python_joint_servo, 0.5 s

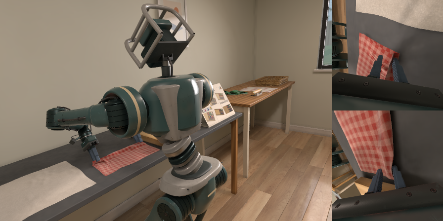R joints 72 23 -87 65 -82 102 -48, 449 -148 827, -53 0 -85, 85 1 -53, 26. L joints 84 22 -110 66 -65 92 -50, 444 151 828, -53 0 -85, 85 0 -53, 26. Torso joints 380. Base. Camera -569 630 1336, 68 -69 -25, -73 -68 -8
right.servo_j([1.259, 0.403, -1.527, 1.130, -1.424, 1.787, -0.829])
right.gripper.move(0.026)
left.servo_j([1.465, 0.392, -1.915, 1.159, -1.128, 1.605, -0.868])
left.gripper.move(0.026)
torso.move(0.380)
base.move(0.000, 0.000, 0.000)

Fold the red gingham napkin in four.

right.servo_j([1.280, 0.362, -1.526, 1.042, -1.424, 1.813, -0.871])
left.servo_j([1.466, 0.351, -1.904, 1.056, -1.121, 1.646, -0.915])
